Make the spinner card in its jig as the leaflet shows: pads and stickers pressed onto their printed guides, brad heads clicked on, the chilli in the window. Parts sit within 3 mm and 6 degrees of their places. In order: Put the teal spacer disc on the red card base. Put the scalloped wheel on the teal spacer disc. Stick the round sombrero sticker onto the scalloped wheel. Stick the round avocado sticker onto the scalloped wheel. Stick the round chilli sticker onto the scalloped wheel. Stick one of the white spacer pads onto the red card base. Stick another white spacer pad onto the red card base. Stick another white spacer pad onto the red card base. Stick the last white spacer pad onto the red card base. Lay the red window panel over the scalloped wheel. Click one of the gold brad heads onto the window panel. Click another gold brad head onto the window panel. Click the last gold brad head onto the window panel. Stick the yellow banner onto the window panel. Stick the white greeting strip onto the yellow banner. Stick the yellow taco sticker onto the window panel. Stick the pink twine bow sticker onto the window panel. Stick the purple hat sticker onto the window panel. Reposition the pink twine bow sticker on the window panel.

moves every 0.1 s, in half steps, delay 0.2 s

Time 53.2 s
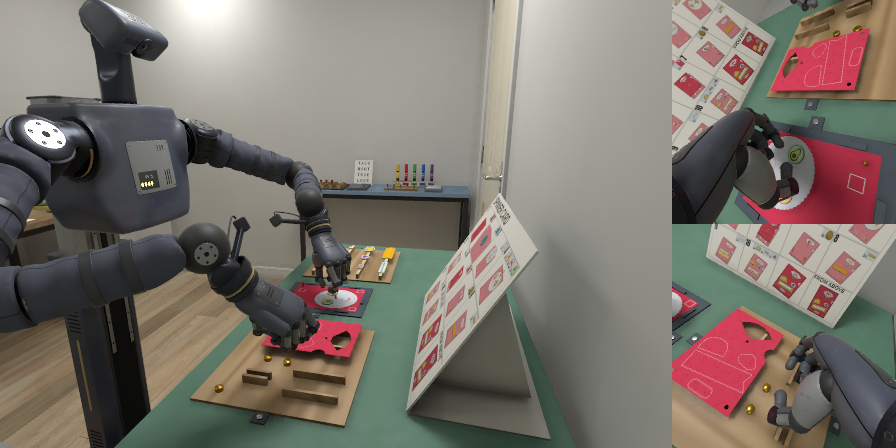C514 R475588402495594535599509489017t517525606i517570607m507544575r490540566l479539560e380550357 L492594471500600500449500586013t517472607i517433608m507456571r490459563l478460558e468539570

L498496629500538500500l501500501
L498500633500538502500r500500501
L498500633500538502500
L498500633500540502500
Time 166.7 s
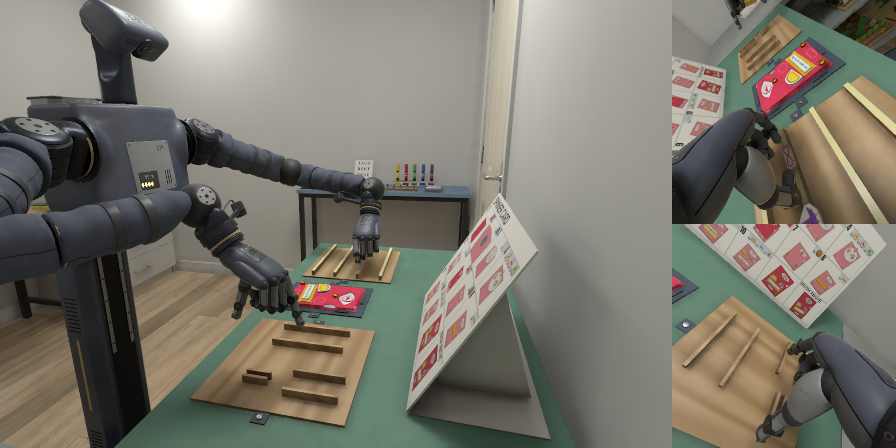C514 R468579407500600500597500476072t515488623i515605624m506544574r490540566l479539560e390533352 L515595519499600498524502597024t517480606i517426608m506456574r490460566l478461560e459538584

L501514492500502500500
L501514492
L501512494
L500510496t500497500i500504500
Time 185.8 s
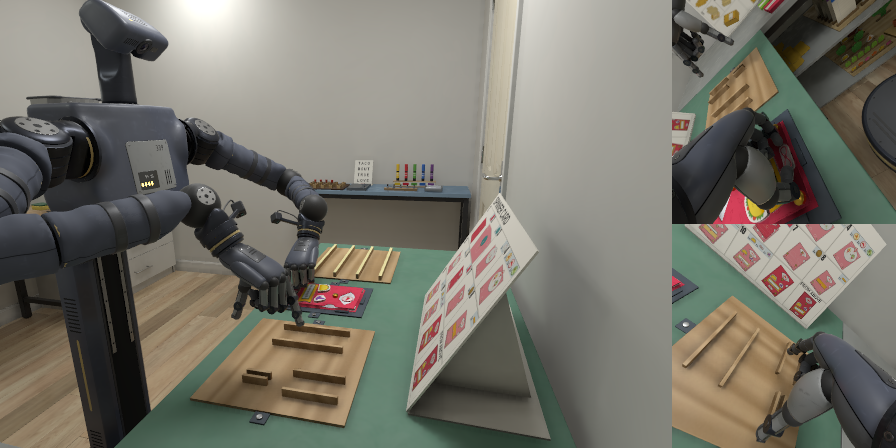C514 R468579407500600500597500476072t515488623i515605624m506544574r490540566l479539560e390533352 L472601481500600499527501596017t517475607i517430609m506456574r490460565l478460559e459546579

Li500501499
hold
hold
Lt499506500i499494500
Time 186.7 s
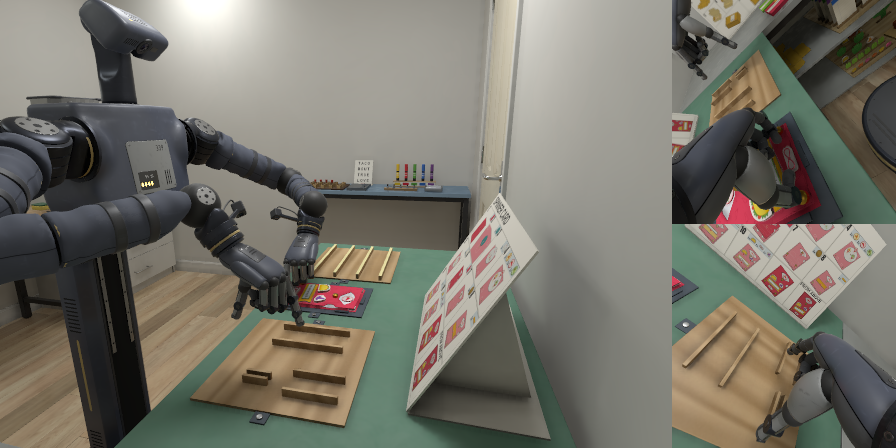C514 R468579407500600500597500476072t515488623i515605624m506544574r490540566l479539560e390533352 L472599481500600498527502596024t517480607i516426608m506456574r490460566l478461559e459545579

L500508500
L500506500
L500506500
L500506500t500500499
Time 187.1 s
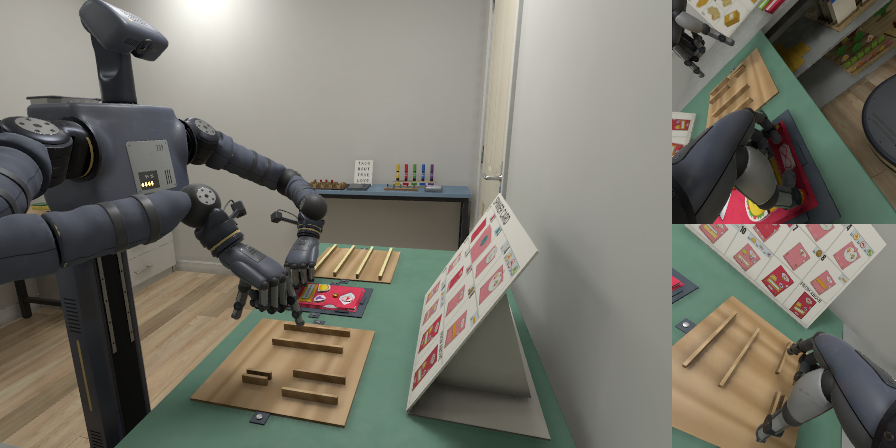C514 R468579407500600500597500476072t515488623i515605624m506544574r490540566l479539560e390533352 L473601481500600498527502596025t517481607i516425608m506456574r490460566l478461559e459546579

hold
L500506500
Lt501499500
hold
L498504500
L498496500
L498488500t500499500
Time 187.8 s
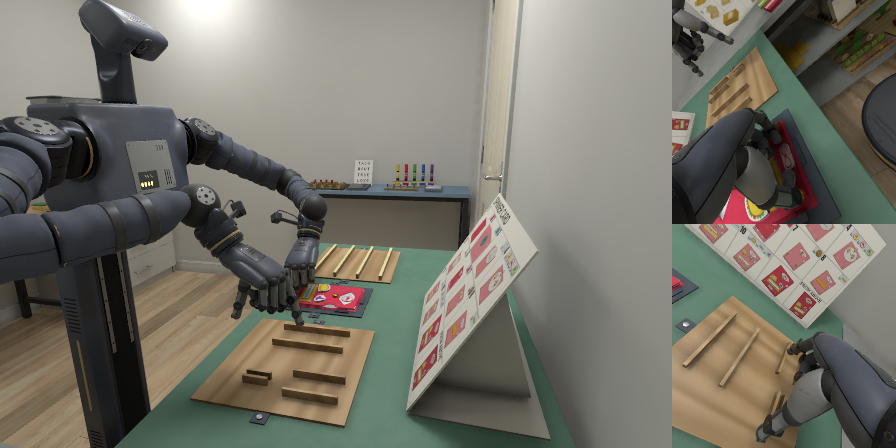C514 R468579407500600500597500476072t515488623i515605624m506544574r490540566l479539560e390533352 L473601481500600499527501596025t517481606i516425608m506456574r490460566l478461559e459546579

L500484500498494500500
L498484500498488500500t500497501i501505500
L498488500500476500500t500489500i501512500
L498492502500462500500
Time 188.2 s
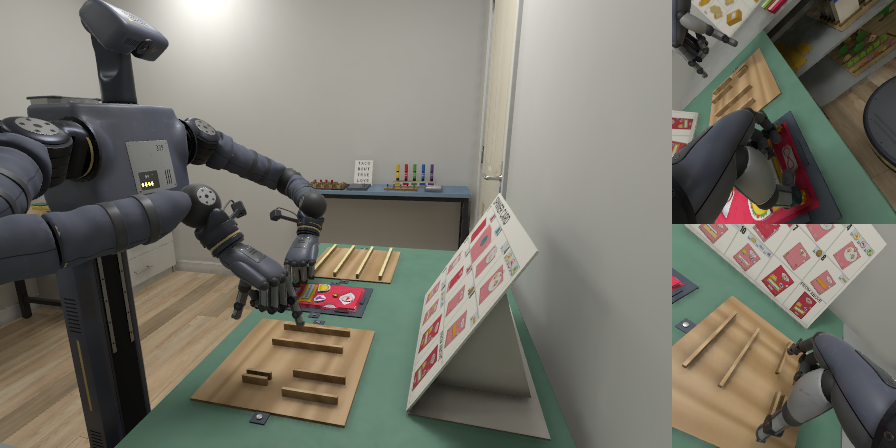C514 R468579407500600500597500476072t515488623i515605624m506544574r490540566l479539560e390533352 L472599481500600498524502597024t517480606i516426608m506456574r490460566l478461559e459546580

L498494502498446500500i501505500
L498496502498434500500t500504500i500501499
L496496502500424500500t500503499i501503498m500500498r500499499l501500499
L496498502500418500500t500501500i500501500m500501500r500500501l501500500
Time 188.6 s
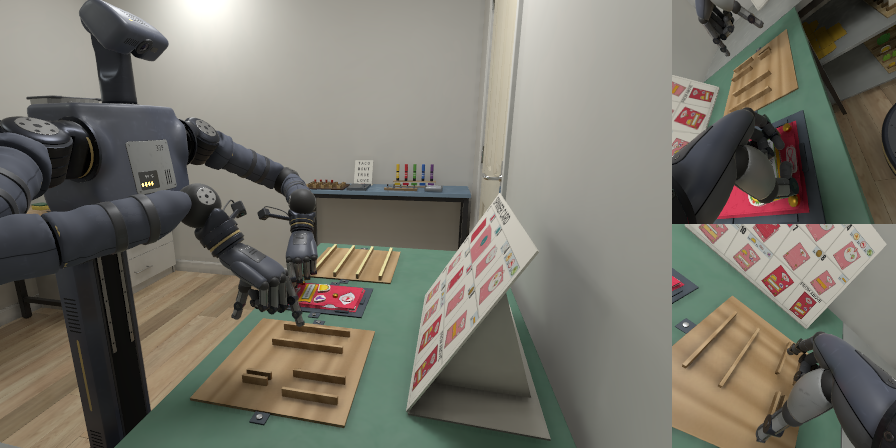C514 R468579407500600500597500476072t515488623i515605624m506544574r490540566l479539560e390533352 L472597481500600498493502600008t517469606i518436608m506456574r490460566l478461559e456545583

L496498502498416498500r500500501
L496500502498418498500t501496501m500500501l500500501
L498500502500422498500t500499499i500502499r500500499
L498500500500426500500t500498500i500501500r500499500
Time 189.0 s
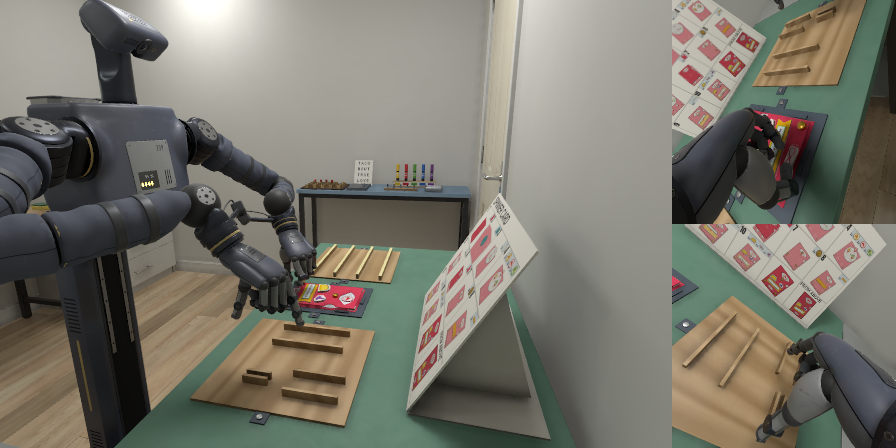C514 R468579407500600500597500476072t515488623i515605624m506544574r490540566l479539560e390533352 L471597482501600498444503583009t517472606i518437608m506457574r490460566l479461559e450553584

L498502500500438500500t500499499i500502499r500500499l500500499
L498502500502452500500t501496499i501504499m500500497r500500498l500500498e496540452
L498502502502466500500t500500501i500499500m500500501r500500501l501500500
L498500500502478500500t500501501m500500501r500500501l500500501
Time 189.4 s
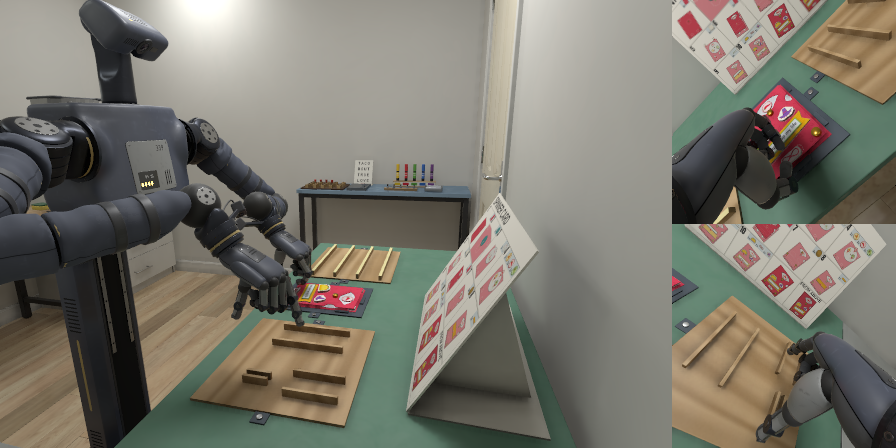C514 R468579407500600500597500476072t515488623i515605624m506544574r490540566l479539560e390533352 L471597482503600497410504544007t517469606i518438607m506457574r490460566l479461560e446566574

L498502500502490500500
hold
hold
hold
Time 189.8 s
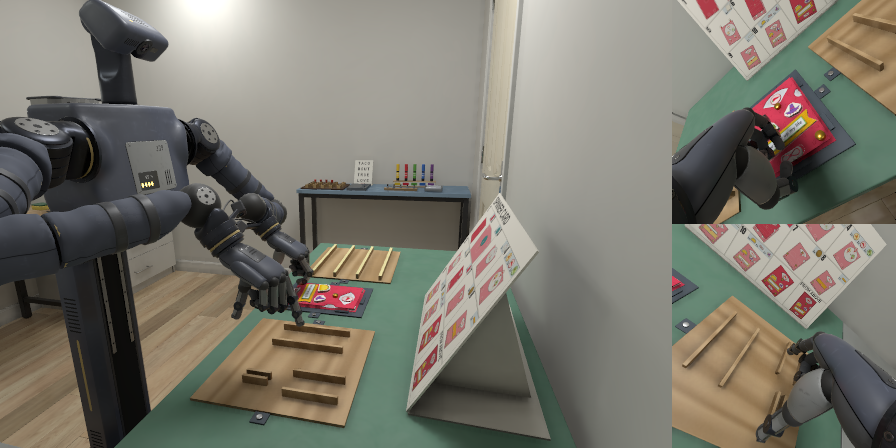C514 R468579407500600500597500476072t515488623i515605624m506544574r490540566l479539560e390533352 L471597482503600499404504527007t518469607i518437607m506457574r490460566l478461560e445570568

L504508500
L508518499500502500500
L508520499
L504518500
L500512500
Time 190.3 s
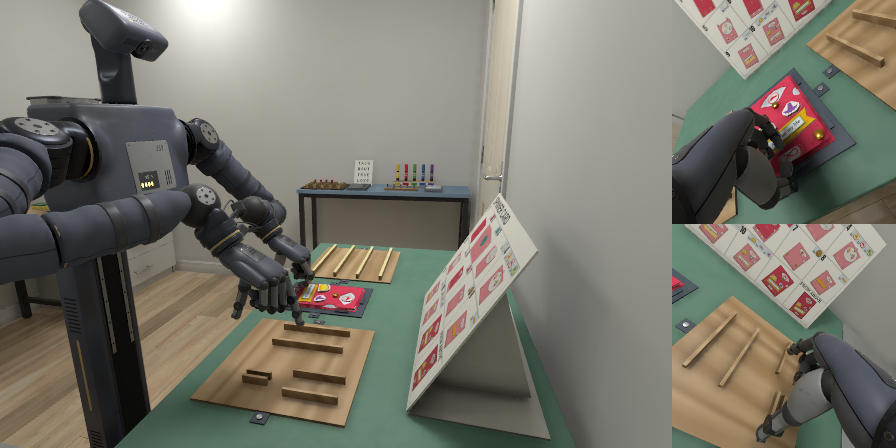C514 R468579407500600500597500476072t515488623i515605624m506544574r490540566l479539560e390533352 L472599482503600499404503528007t518469607i518437607m506457574r490460566l478461560e445570569

L500506500
L500502500
hold
hold
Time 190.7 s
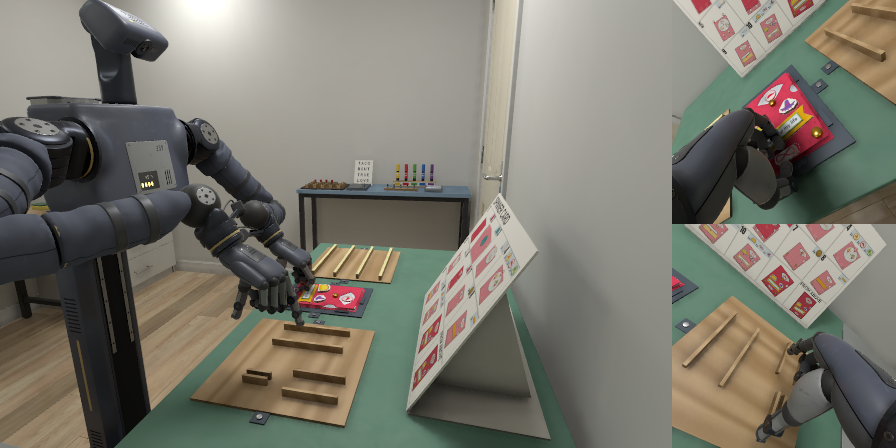C514 R468579407500600500597500476072t515488623i515605624m506544574r490540566l479539560e390533352 L472601482503600499404504528007t518469607i518437607m506457574r490460566l478461560e444570569

Lt500495500i500504501
hold
Lt500499500i500501500
Lt500498498i500502498m500500499r500500499l501500499
Lt501497498i501503498m500500497r500500497l501500497
Li501504498
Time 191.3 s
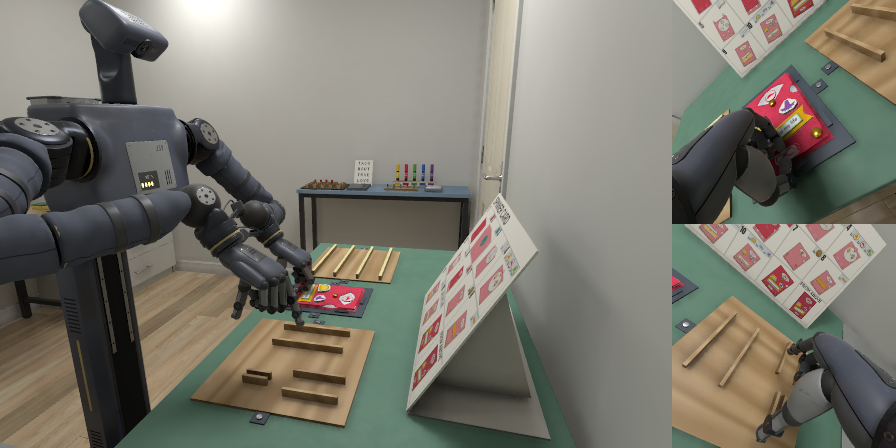C514 R468579407500600500597500476072t515488623i515605624m506544574r490540566l479539560e390533352 L472601482504600499404504528002t518465607i518440608m506457574r490460566l478461560e444570569

Lt500496498i501504498m500500497r500500497
Lt500495498i501505498m500500497r500500497l500500497
Lm500500497
Li501506498m500500497r500500497
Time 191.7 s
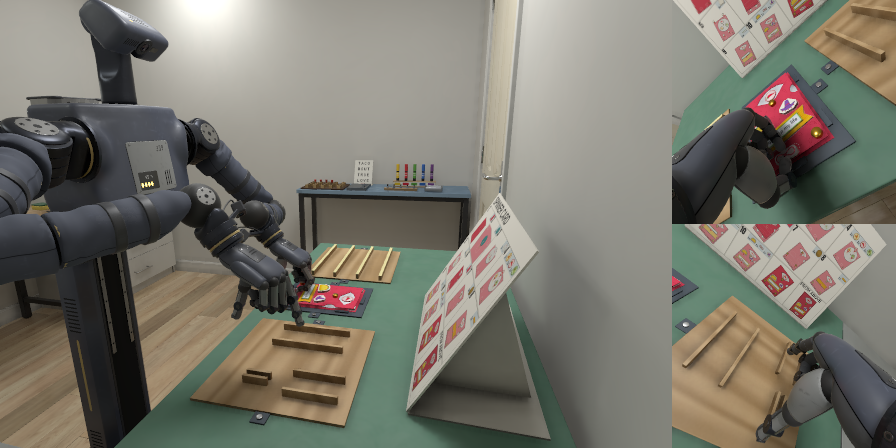C514 R468579407500600500597500476072t515488623i515605624m506544574r490540566l479539560e390533352 L472601482503600499404504528002t518465606i518440607m507457571r490460563l479461557e444570569

Lm500500497r500500497l501499498
Lt500494497m500500497l501499498
hold
Lm500500497r500499498l500499498
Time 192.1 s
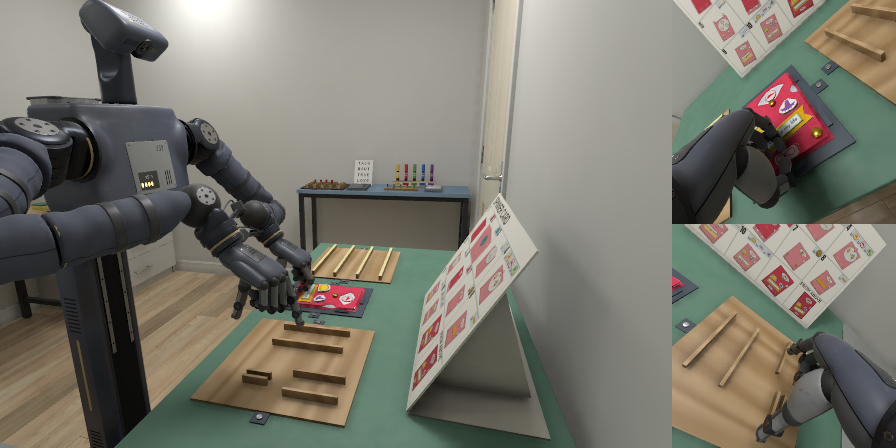C514 R468579407500600500597500476072t515488623i515605624m506544574r490540566l479539560e390533352 L472601482503600499404504528001t518465606i519440608m507456567r490460560l479461554e444570569

hold
hold
L500500500m500499499r499499499l499499499
L500498500
L500496500
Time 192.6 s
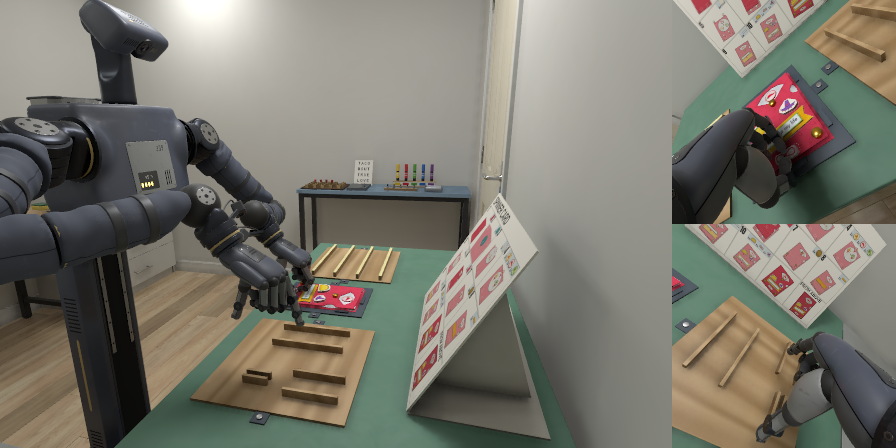C514 R468579407500600500597500476072t515488623i515605624m506544574r490540566l479539560e390533352 L472601482503600499404504528001t518465606i519440608m507456564r491459557l479459552e444570569

L500494500r500498499
L500494500
L500494500
L502494498500498502500
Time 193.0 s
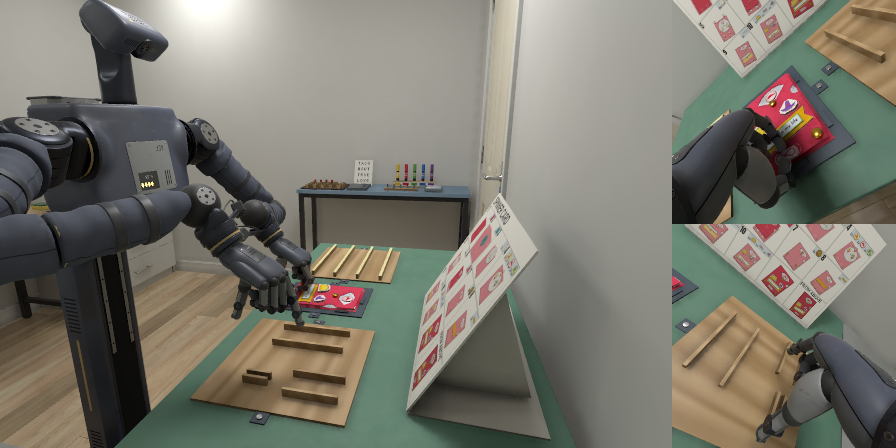C514 R468579407500600500597500476072t515488623i515605624m506544574r490540566l479539560e390533352 L472601482503600499404503528002t518465606i519440608m507455563r490458556l478458551e444570569

L502494496500496504500
L502494496502496504500
L502494498502496504500
hold
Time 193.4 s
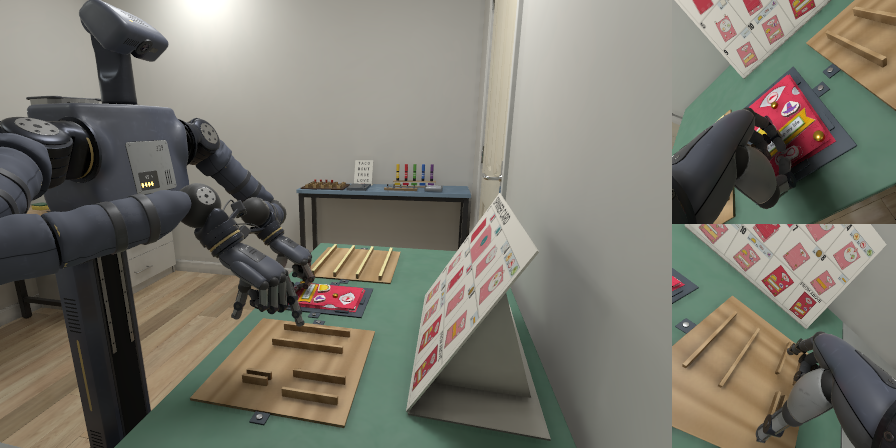C514 R468579407500600500597500476072t515488623i515605624m506544574r490540566l479539560e390533352 L472599482502600499404502526002t517465606i519440608m507455563r490457556l478458551e445570568

L500498500500500502500
hold
L500500500
L500502500
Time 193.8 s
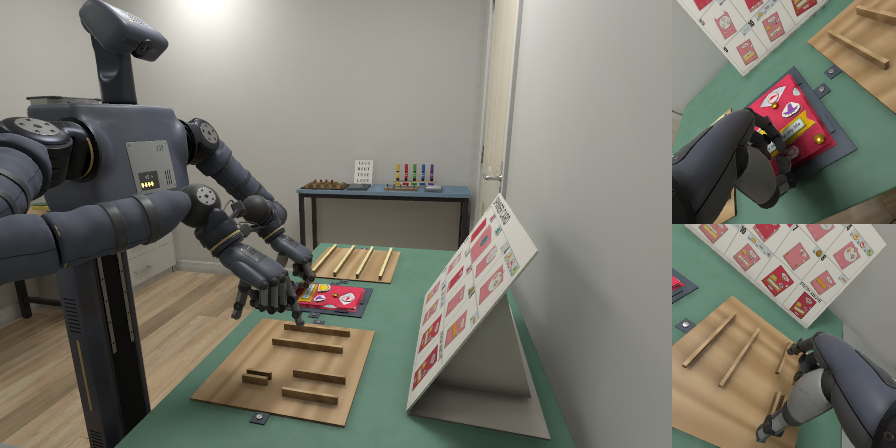C514 R468579407500600500597500476072t515488623i515605624m506544574r490540566l479539560e390533352 L472599481500600500403500525002t517465606i519440608m507455563r490457556l478458551e446570566

L500504500500496500500
L500506502500492500500
L500508500
L500506500
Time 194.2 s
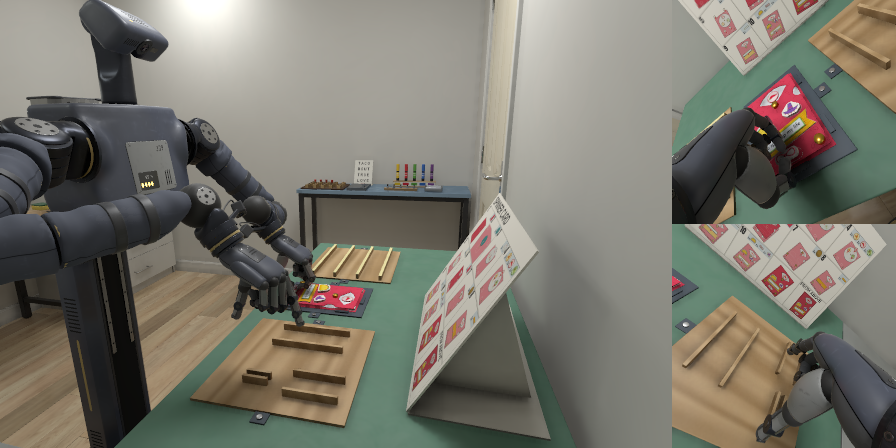C514 R468579407500600500597500476072t515488623i515605624m506544574r490540566l479539560e390533352 L472599481500600500403500523002t517465606i519440608m507455563r490457556l478458551e445571566

L500506500500498500500
L500508502
L498508500
L498506500t501496499i500504498
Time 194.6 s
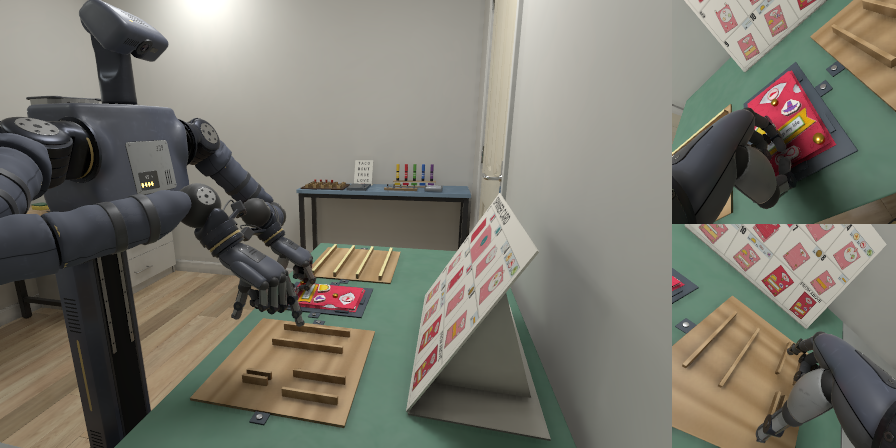C514 R468579407500600500597500476072t515488623i515605624m506544574r490540566l479539560e390533352 L473601481500600500402500521002t517465606i519440608m507455563r490457556l478458551e445572566

L498504500t500499500i500501500
L498502500t500501500i500499500
Lt500502500i500498500
hold
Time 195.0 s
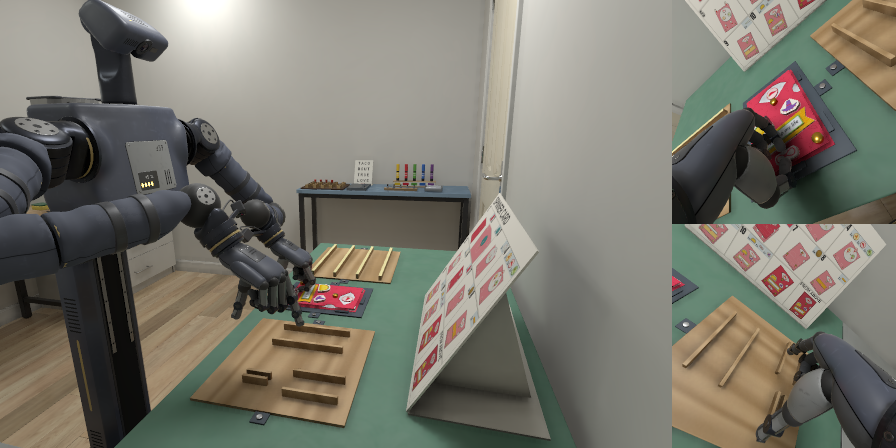C514 R468579407500600500597500476072t515488623i515605624m506544574r490540566l479539560e390533352 L472601481500600500402500521002t518465607i518440608m507455563r490457556l478458551e444572566

Lt500501500
hold
L500500500
L500496500i500498501
L500492500t500496500i500504500m500501511r500503510l501503509
L502490500t500498499i500502499l501503508
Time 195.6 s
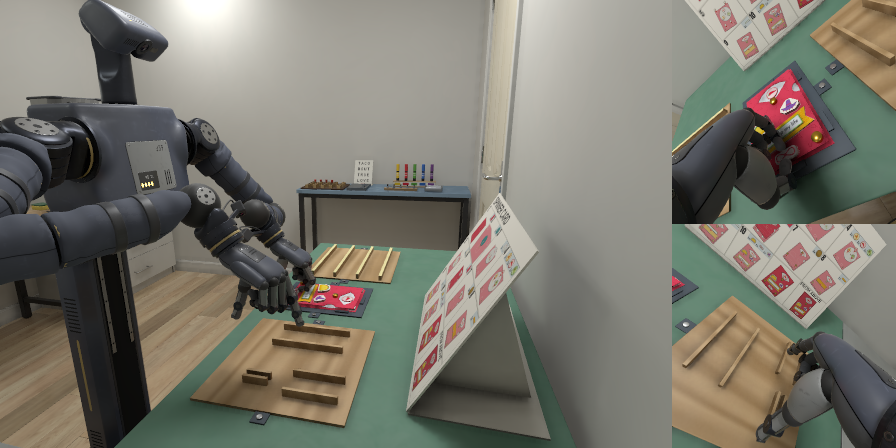C514 R468579407500600500597500476072t515488623i515605624m506544574r490540566l479539560e390533352 L472601481500600500402500521004t518466606i518439608m507455563r490457556l478458551e444572566

L504492500t500496498i500505498m500500506r500501506l501501505
L504498500t500498500i500503500m500499503r500500503l501500503
L502502500t500501500i500501500r500500501l500500501
L500504500t500503501i500500501r500500502
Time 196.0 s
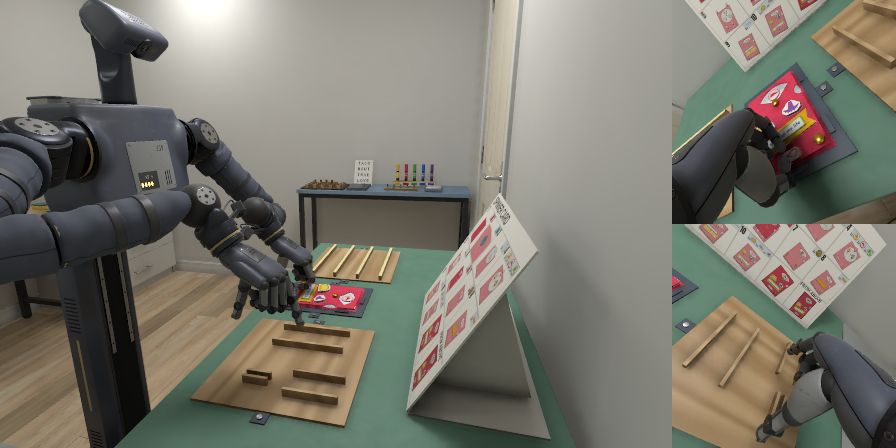C514 R468579407500600500597500476072t515488623i515605624m506544574r490540566l479539560e390533352 L472600481500600500402500521000t518464605i518441607m507457573r490460564l478461558e445572565

L500508500t500502500i500501500e503496506
L500512500t500498499i500503499m500500499r500500499
L500514500t500499500i500500501m499500500r500501500
Lt500498500i500501500
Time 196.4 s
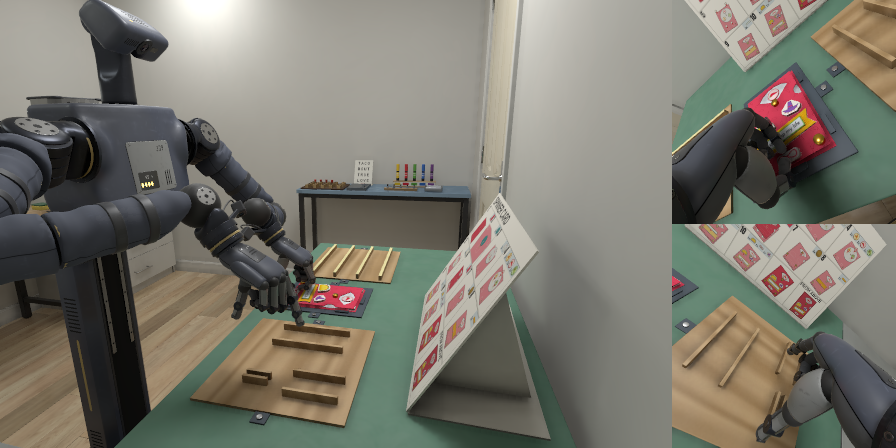C514 R468579407500600500597500476072t515488623i515605624m506544574r490540566l479539560e390533352 L473601481500600500402500521001t518465606i519443608m507456574r490460566l478461559e445571566

Lt501495499i501503499m500500498r500500498l501499498
Lt501494498i501505498m500500497r500500497
Lm500500497l501499497
L500506502m500500497r500500497
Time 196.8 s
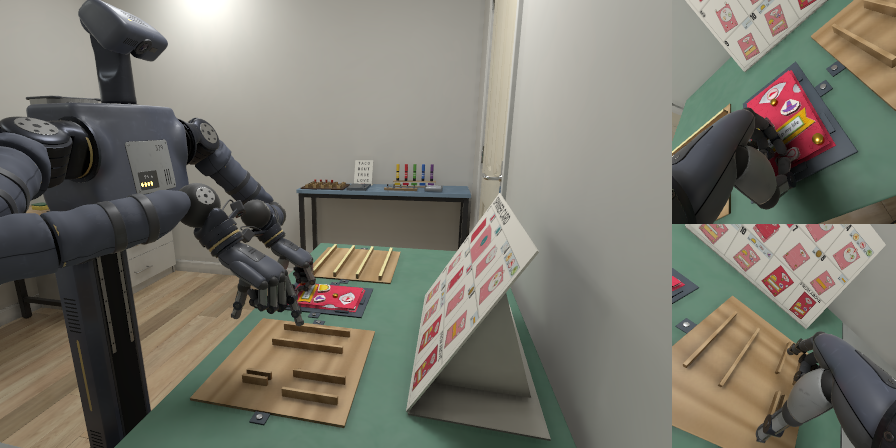C514 R468579407500600500597500476072t515488623i515605624m506544574r490540566l479539560e390533352 L473601481500600500402500521000t517465605i519444607m506456574r490460566l478461559e445571566

L500496502m500500497r500500497l500500498
L500486502m500500497l500500498
L500478500m500500497r500500497l500500498
L502470504
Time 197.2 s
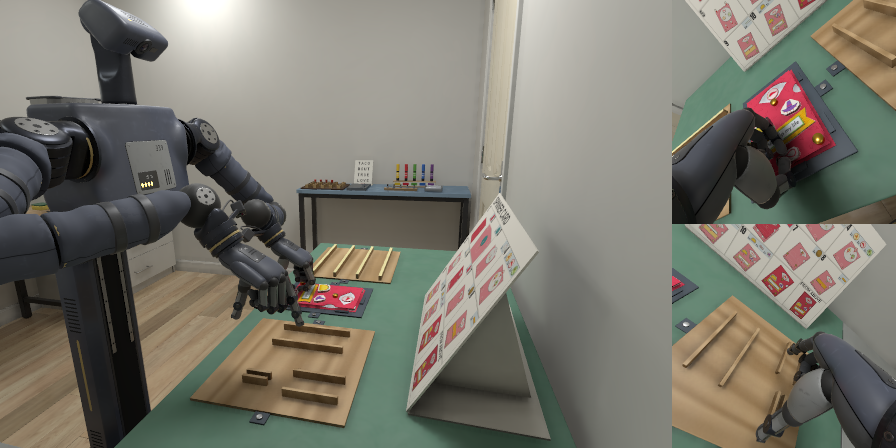C514 R468579407500600500597500476072t515488623i515605624m506544574r490540566l479539560e390533352 L473601481500600500402500521000t518464606i519444607m506456569r490460562l479460556e445571566

L510458517t501494497m500500497r500499497l500499498
L521452536t500496498i500504498m500500499r500500499l500500499
L536456565500502500500t500499500i500501500m500500501r500500501l500500501
L548464588t500501500i500499500e496436593
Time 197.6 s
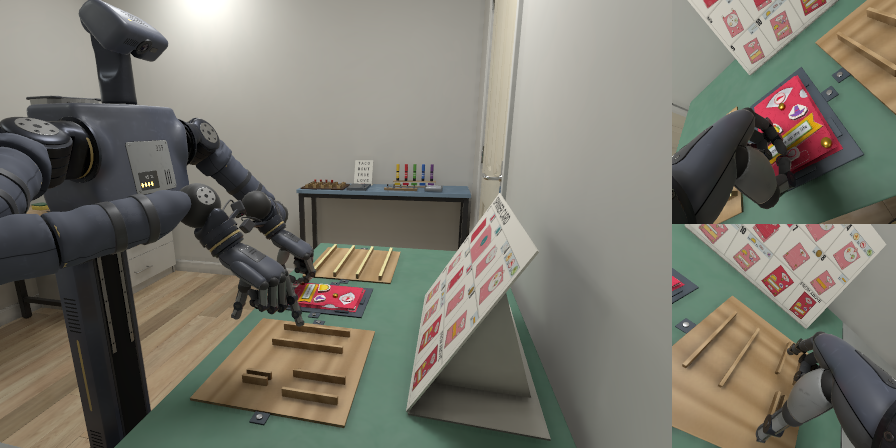C514 R468579407500600500597500476072t515488623i515605624m506544574r490540566l479539560e390533352 L474595483500600500402500521000t518464606i519444607m506456566r490460559l479460553e447570566

L557468601t500503500i500497500e485420606
L560470605t500504500i500496500e475410605
L557472601500502500500t500510500i499489500m500500502r500500502l500500502
L552474592t499516501i498482500m500501505l501502503
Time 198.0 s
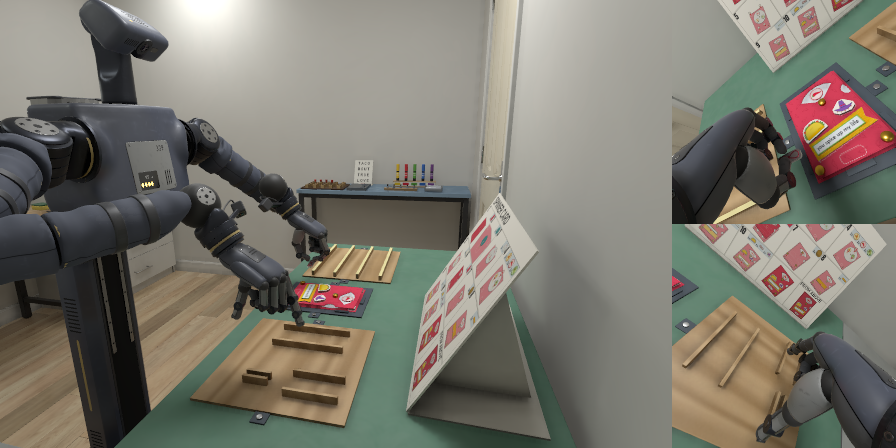C514 R468579407500600500597500476072t515488623i515605624m506544574r490540566l479539560e390533352 L483586500500600500402500522001t518465606i519443607m506456567r490460560l478460554e446557583

L545478578t497517508i496476510m500500506r500500502l501501504
L534484561t498518515i498478518m500500505r500500502l501501503
L524490540t500526516i498474515r500500502l500500502
L514492523t502527509i500481506r500500502
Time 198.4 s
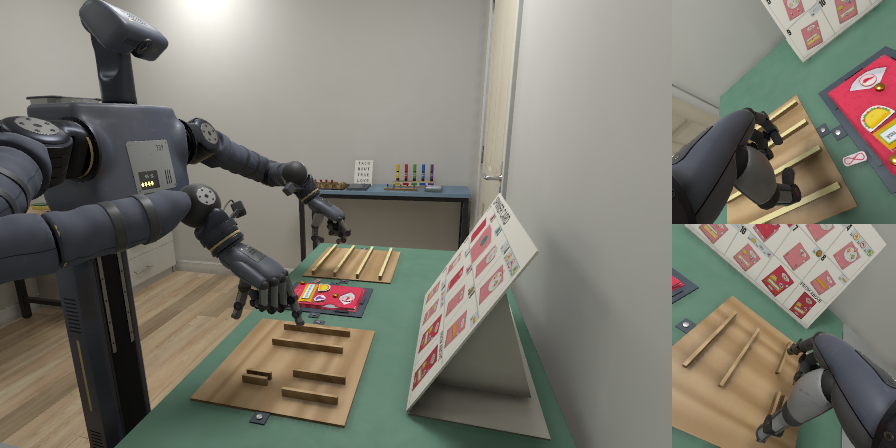C514 R468579407500600500597500476072t515488623i515605624m506544574r490540566l479539560e390533352 L493581518500600500403500523020t517478607i517429608m506457570r490460561l479461556e440539600

L507496511t501518502r500500502l500500501
Lt499507499i501495499
Lt498503499r500500502
hold
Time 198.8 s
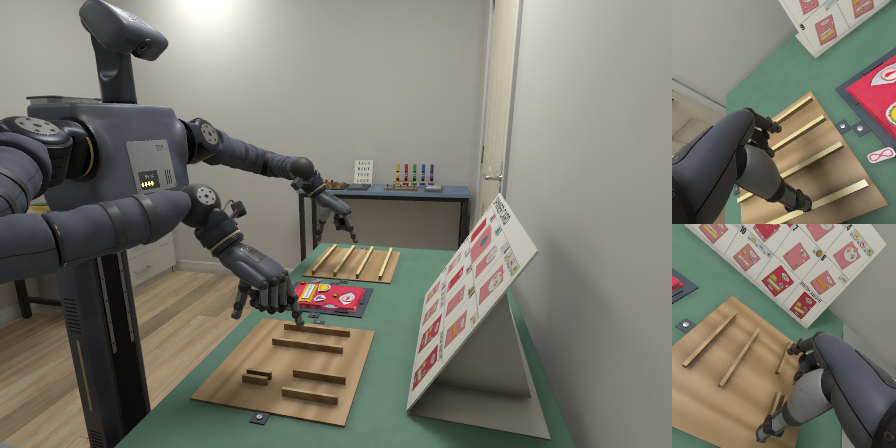C514 R468579407500600500597500476072t515488623i515605624m506544574r490540566l479539560e390533352 L498579526500600500403500523067t517510624i515399625m506456574r490460564l479461559e438532604

hold
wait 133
L498500498t500492502i499508502
L498502496t500484501i499516500
L495502494500502500500t500484499i499516497
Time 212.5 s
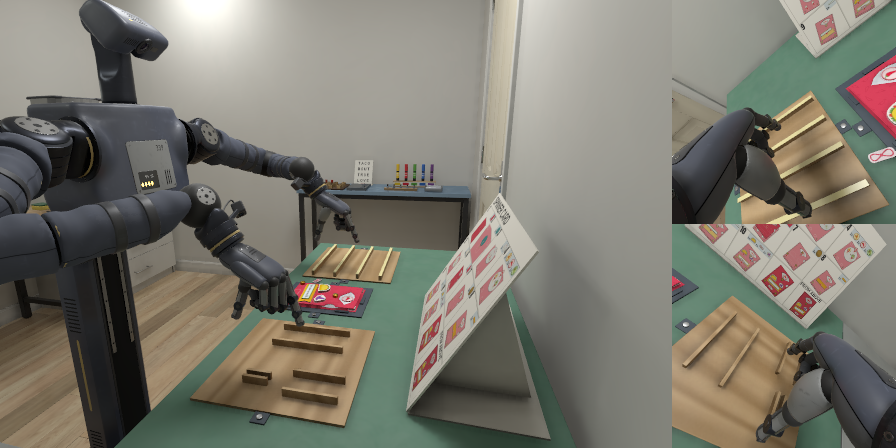C514 R468579407500600500597500476072t515488623i515605624m506544574r490540566l479539560e390533352 L498579526500600500403500522072t515512623i516395624m506456574r490460566l479461559e438532604

L493502493t500489496i500512493
L491502489498502500500t500491490i501512483
L491504485t501489484i502511486
L488504483498502498500t501490486i502510490
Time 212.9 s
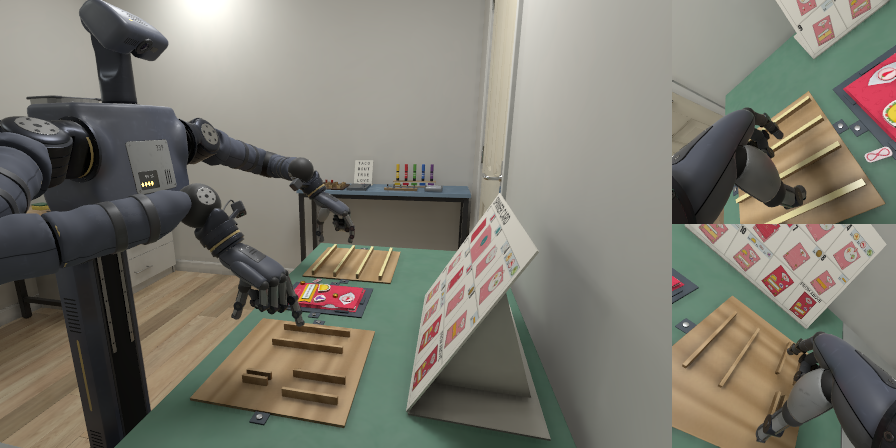C514 R468579407500600500597500476072t515488623i515605624m506544574r490540566l479539560e390533352 L497580525500600500403500523045t515495623i515413622m506456574r490460566l479461559e438533604

L486504481498502498500t501489491i501510498
L484506477498502500500t501490497i501512500
L484506473498504500500t501488499i501507500
L481506472496504500500i501505500
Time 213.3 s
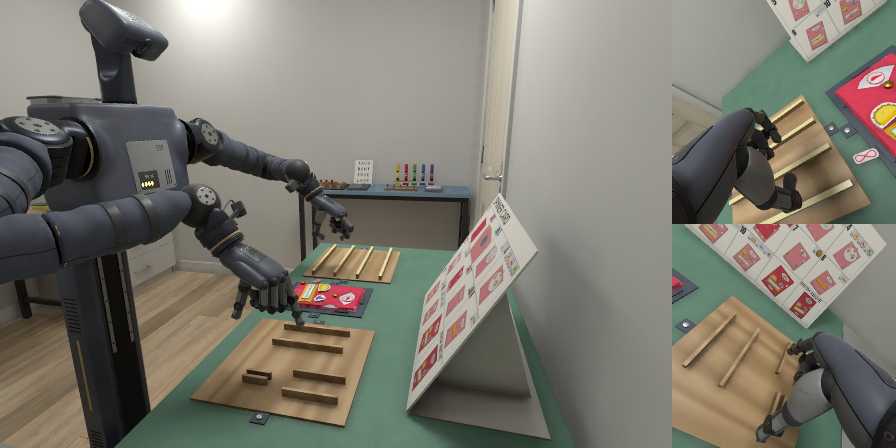C514 R468579407500600500597500476072t515488623i515605624m506544574r490540566l479539560e390533352 L495580521501600499403501525026t516483607i517427608m506456574r490460566l479461559e438535603

L479508470496504500500i500503500
L477512468496504500500t500499500i500501500
L477514468496504498500t499504500i500503499r500499499
L477520468496506498500t500501500i500501500r500499500
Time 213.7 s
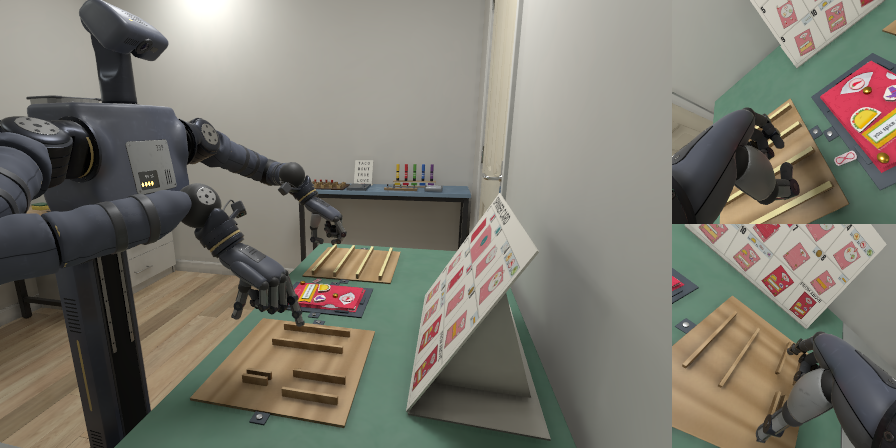C514 R468579407500600500597500476072t515488623i515605624m506544574r490540566l479539560e390533352 L492582516500600496404501527011t517471606i518435608m506456574r490460566l479461559e439540600

L479524470496506498500i500502500
L484528475494506501500t501496499i501503499m500500499r500500499l500500499
L486532481494506501500t500499500i500501500m500500501r499500500l500499500
L491532489496506500500t500498500i500499500m500500501l500500501
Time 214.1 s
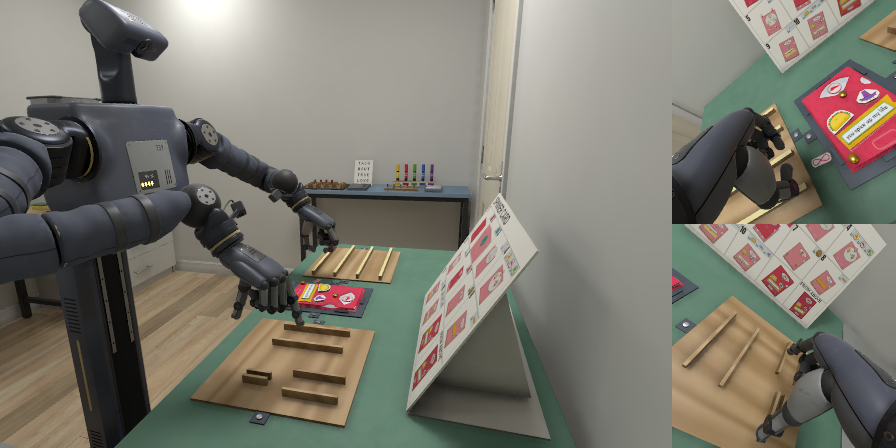C514 R468579407500600500597500476072t515488623i515605624m506544574r490540566l479539560e390533352 L486586508501600493405503531010t517472606i518437608m506456574r491459566l479461559e439546597

L493530491496506498500r500500501l500500501
L495526494496506498500
L496526496496504500500
L498522498496502500500
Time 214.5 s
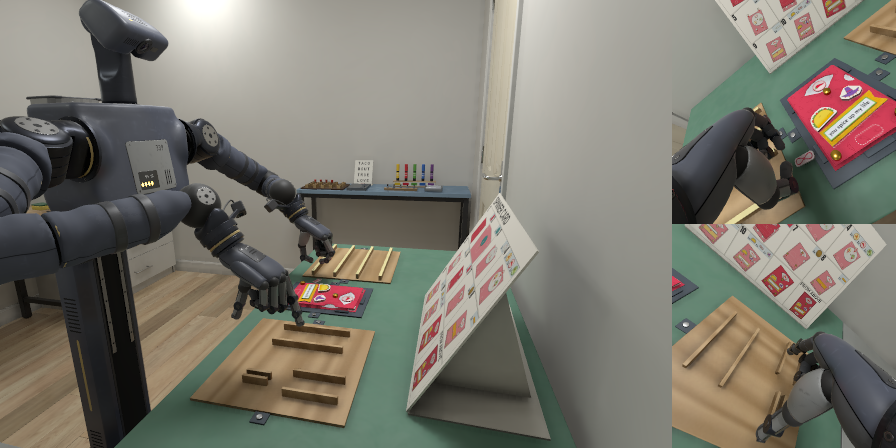C514 R468579407500600500597500476072t515488623i515605624m506544574r490540566l479539560e390533352 L484592505501599490406504535008t517470606i518437608m506456574r490460566l478461560e437549596

L498518498496502500500
L500514498498502500500
L500512498500502500500
L498508498500502500500
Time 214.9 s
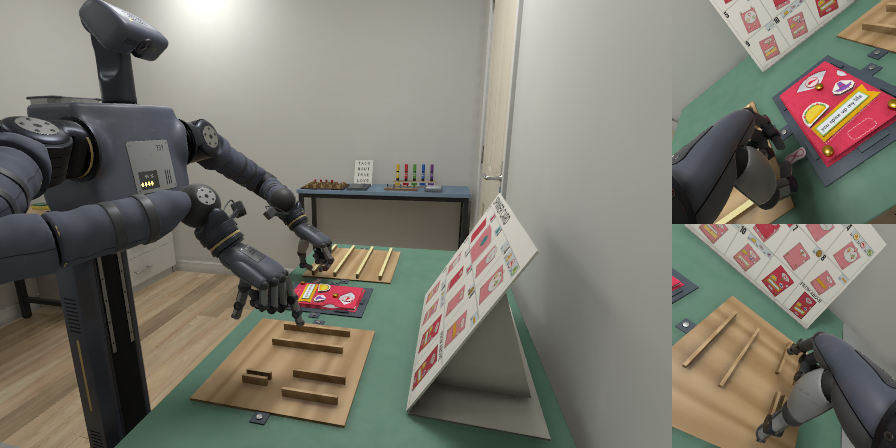C514 R468579407500600500597500476072t515488623i515605624m506544574r490540566l479539560e390533352 L483597504500599487407505537007t517469606i518437608m506456574r490460566l478461560e435550597

L498504500
L500502500
hold
L500500500
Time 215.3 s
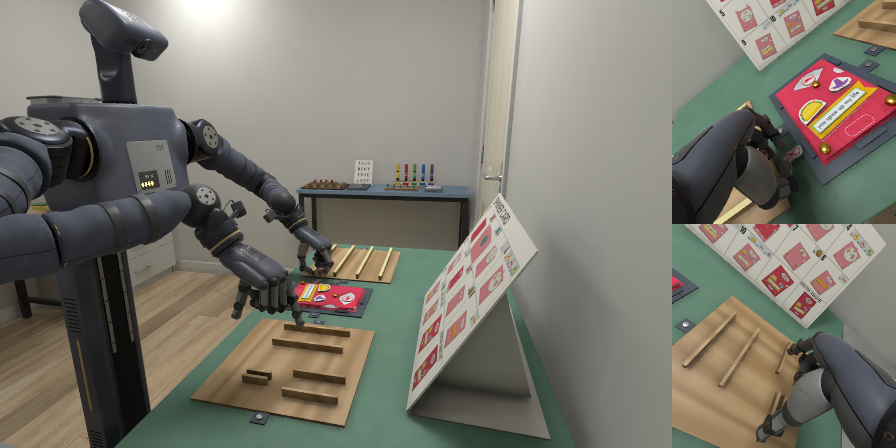C514 R468579407500600500597500476072t515488623i515605624m506544574r490540566l479539560e390533352 L483599504500599487408505538007t517469606i518437608m506456574r490460566l478461560e434551597

hold
L500500500
L502506498
L506512495
L506514495
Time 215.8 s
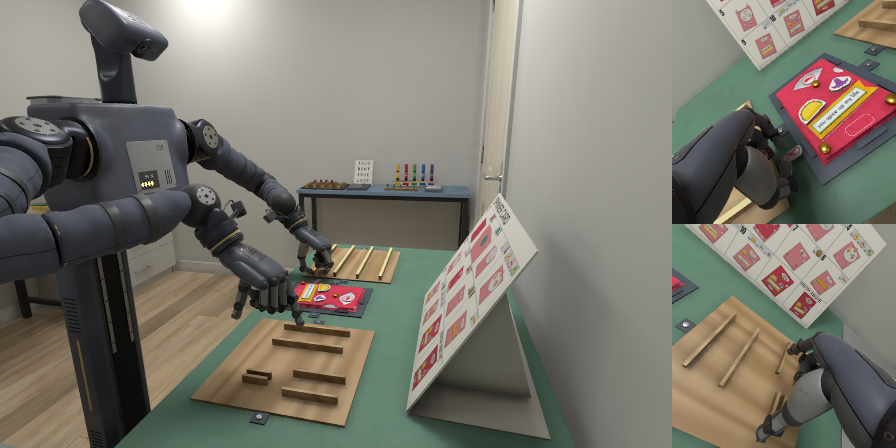C514 R468579407500600500597500476072t515488623i515605624m506544574r490540566l479539560e390533352 L483599504500599487408505538007t517469606i518437608m506456574r490460566l478461560e434551597

L506512495e504502498
L504512496
L504510498
L502508498
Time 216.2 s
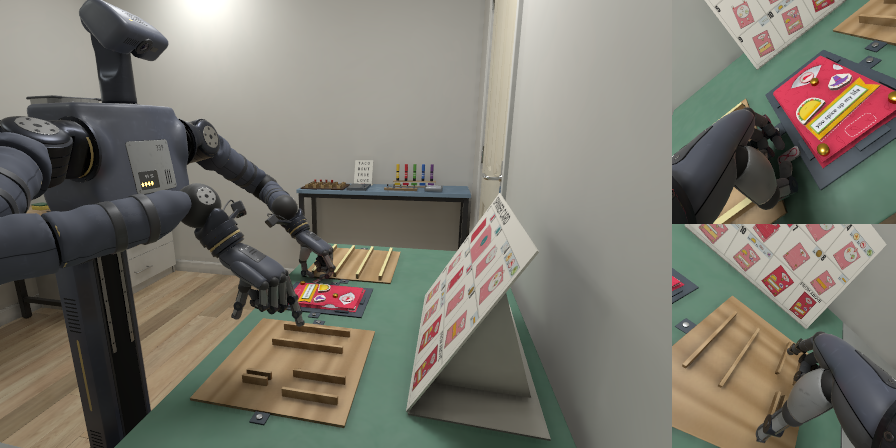C514 R468579407500600500597500476072t515488623i515605624m506544574r490540566l479539560e390533352 L485602503500599487408505538007t517469606i518437608m506456574r490460566l478461560e435552596

hold
L498502500
Lt500496500i500504500
L500500500t500495500i500505500
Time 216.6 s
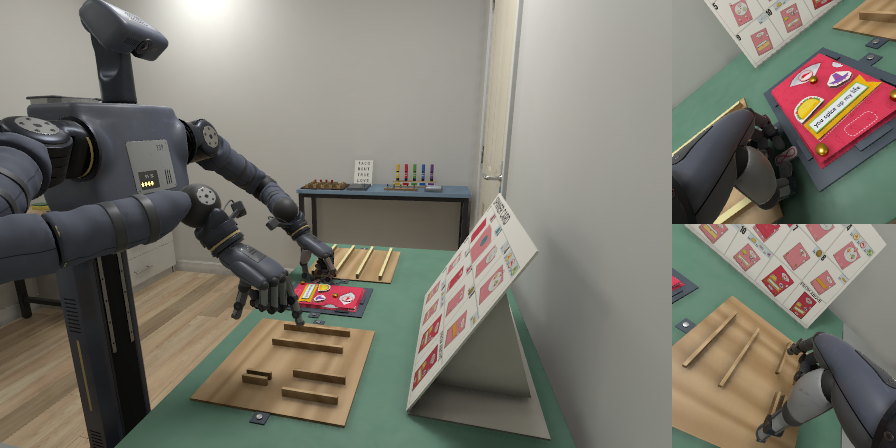C514 R468579407500600500597500476072t515488623i515605624m506544574r490540566l479539560e390533352 L485604502500599487408505538007t517469606i518437608m506456574r490460566l478461560e435553595

hold
Lt500499499i500501499m500500499r500500499l501500499
Lt501497498i501503498m500500497r500500497l501500497
Lt501496497i501504497
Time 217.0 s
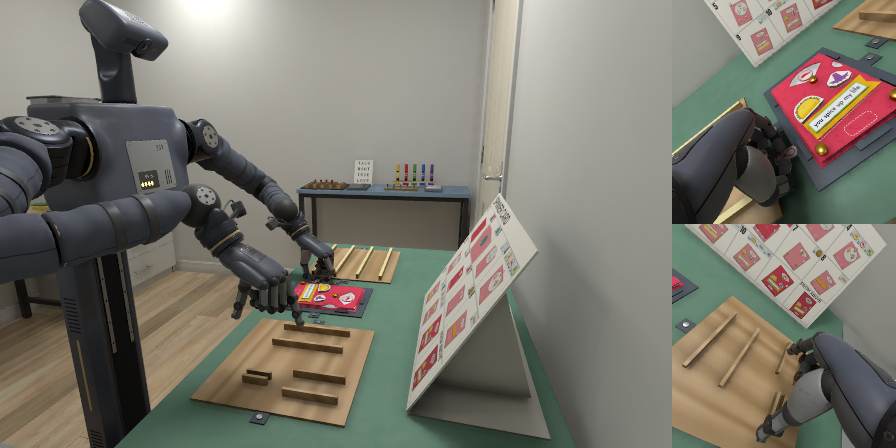C514 R468579407500600500597500476072t515488623i515605624m506544574r490540566l479539560e390533352 L485604502500599487408505538002t517466606i518440608m506456574r490460566l478461560e435553595

Li501505498m500500497r500500497l501500497
Lt500495498m500500497r500500497l501500497
Lm500500497
Lm500500497r500500497l500500498
